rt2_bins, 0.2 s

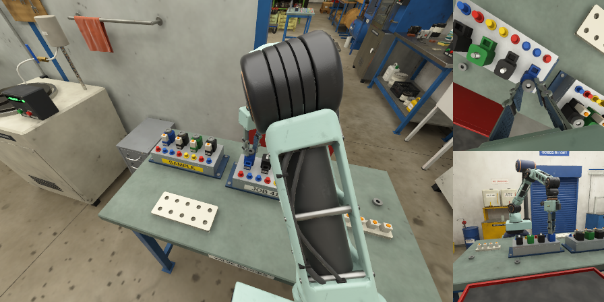R 531 218 147, -1 0 -100, -70 71 0, 30. Base. Head 17 44. Camera -1 158 640, 69 21 -69, 29 -96 0

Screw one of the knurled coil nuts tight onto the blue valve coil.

0 128 128 128 128 127 129 179 128 128 128 128 128
